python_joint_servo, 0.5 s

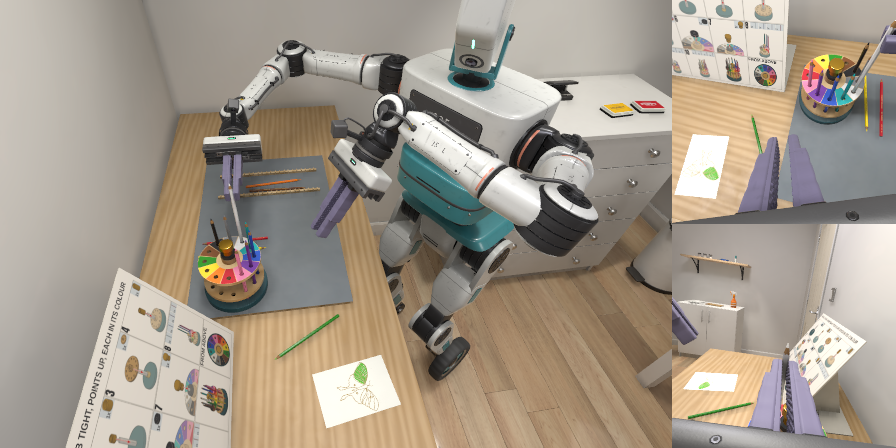R joints 90 64 -98 93 2 30 83, 602 -159 1098, 50 86 -10, 87 -50 0, 7. L joints 106 24 -83 109 75 -89 76, 506 27 1086, 55 -10 -83, -17 -99 0, 13. Torso joints 348. Base. Camera 824 457 1640, -45 -54 -71, -78 62 2
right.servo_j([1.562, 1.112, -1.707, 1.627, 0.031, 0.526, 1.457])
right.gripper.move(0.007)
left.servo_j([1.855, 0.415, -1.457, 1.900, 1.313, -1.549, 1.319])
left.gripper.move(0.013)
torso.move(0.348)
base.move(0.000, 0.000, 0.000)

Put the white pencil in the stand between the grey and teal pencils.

right.servo_j([1.535, 1.108, -1.696, 1.622, 0.041, 0.527, 1.431])
right.gripper.move(0.000)
